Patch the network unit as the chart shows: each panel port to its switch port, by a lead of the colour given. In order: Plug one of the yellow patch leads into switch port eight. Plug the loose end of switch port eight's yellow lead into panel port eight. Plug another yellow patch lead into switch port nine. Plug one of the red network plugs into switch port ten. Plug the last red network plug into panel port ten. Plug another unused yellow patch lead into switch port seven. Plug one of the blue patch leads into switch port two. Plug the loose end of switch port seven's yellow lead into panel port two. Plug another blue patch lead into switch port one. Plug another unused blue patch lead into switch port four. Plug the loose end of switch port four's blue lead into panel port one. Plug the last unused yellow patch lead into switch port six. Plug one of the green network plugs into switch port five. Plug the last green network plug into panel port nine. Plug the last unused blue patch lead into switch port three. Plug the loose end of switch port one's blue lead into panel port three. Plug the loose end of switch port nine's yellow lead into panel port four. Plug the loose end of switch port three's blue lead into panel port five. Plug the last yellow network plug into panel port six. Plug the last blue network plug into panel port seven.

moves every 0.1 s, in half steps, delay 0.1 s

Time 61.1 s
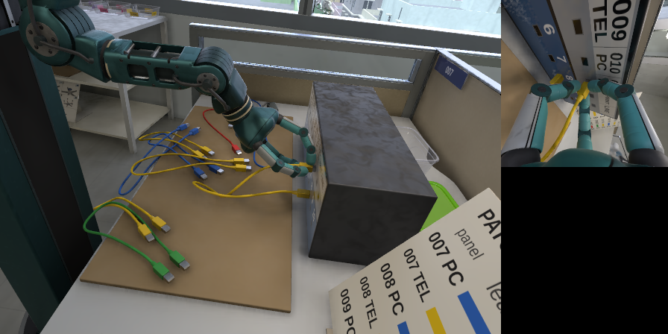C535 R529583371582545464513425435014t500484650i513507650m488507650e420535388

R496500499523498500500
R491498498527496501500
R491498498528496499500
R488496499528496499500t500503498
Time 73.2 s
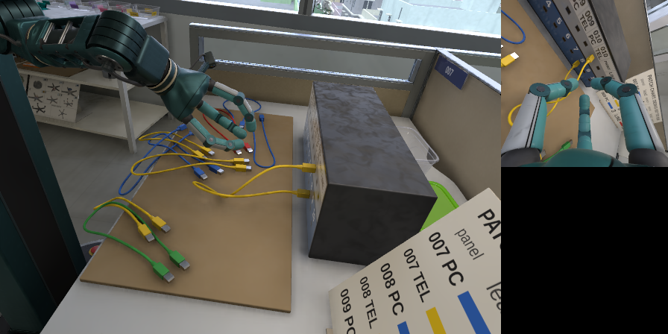C535 R498569374584554490517458411024t500480652i518510653m482510652e395534396

hold
R483512492503506505500t500498500i501501500m499501500
R456520481505512509500
R428532469508518516500t500499500
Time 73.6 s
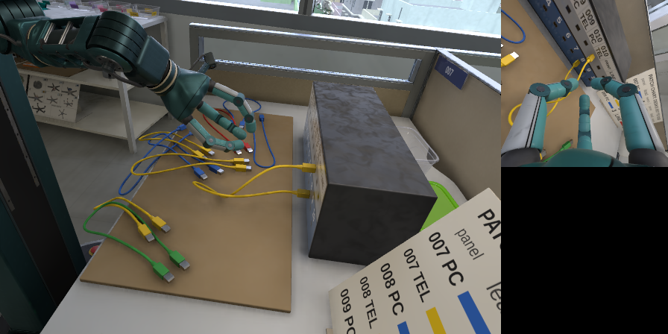C535 R497570373582556489516459410025t500479652i518510653m482510652e395534396

R412542463510524520500
R406548461511528521500
R406550464510530523500
R404548470509534525500
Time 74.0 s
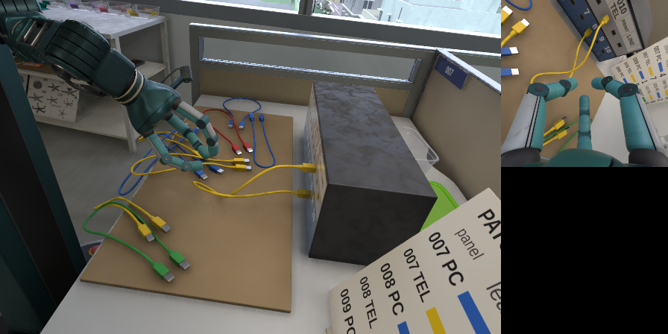C535 R479579365572567481506467406027t500478652i519511653m481511652e391532405

R402546476506534525500
R416536484502530520500
R435528489500524516500
R459518493501516511500
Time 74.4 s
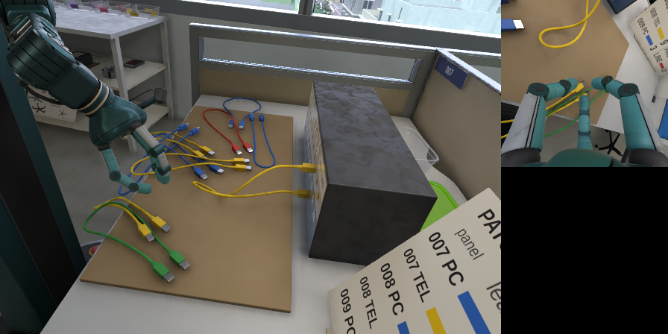C535 R459588360555578470489471405027t500478652i519511653m481511652e392529416

R478510495499510507500
R491504498
hold
hold
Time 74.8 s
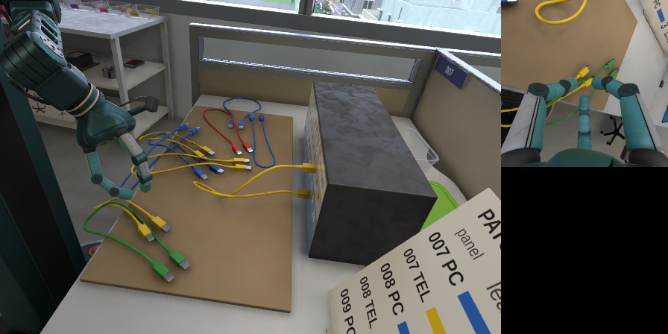C535 R453591359548581466483470406027t500478652i519511653m481511652e392528420

R513524500502506501500i499500500
R526550500502512501500
R529554495
R524548489
